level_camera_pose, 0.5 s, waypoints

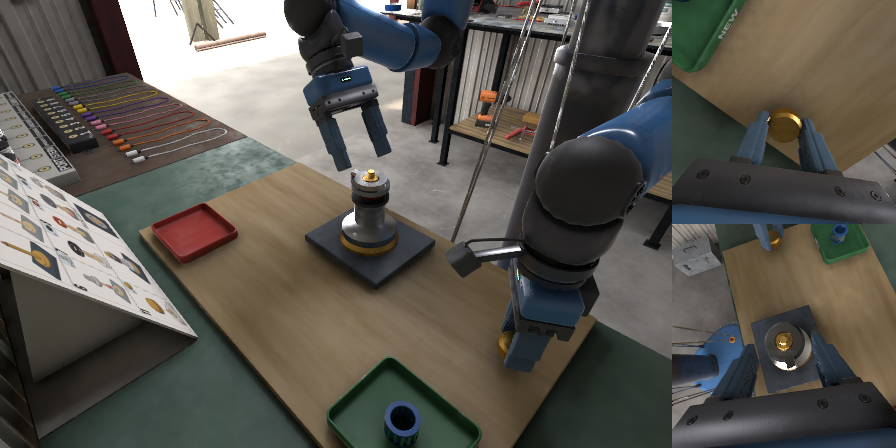R 34 265 530, 33 82 -46, -82 0 -58, 66. L 206 394 282, 0 100 0, 26 0 96, 39. Base. Camera 441, -2 60 80, 100 3 0
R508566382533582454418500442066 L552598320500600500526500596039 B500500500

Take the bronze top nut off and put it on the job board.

R512571378533582453418500442066 L552603321500600500526500596028
